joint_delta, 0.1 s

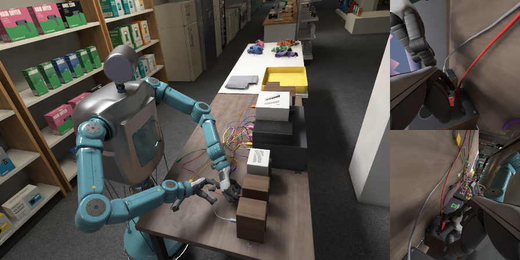R joints 63 55 -92 114 -25 -19 17, 523 -135 83, 90 6 -43, -6 100 0, 33, tips 16 14 109, 16 80 110, 6 44 74. L joints 70 7 -90 68 36 -25 -24, 602 -92 38, 71 -3 -70, 4 100 0, 12, tips 17 -28 106, 17 -66 108, 6 -43 74. Torso joints 300. Base. Camera 739 -779 830, -34 78 -52, 94 33 -12

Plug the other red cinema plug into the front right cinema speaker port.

R500500500500500500500501t500499500i500500500m500499501 L477505520512434498517499t501500500i500500500m500500500 B500500500
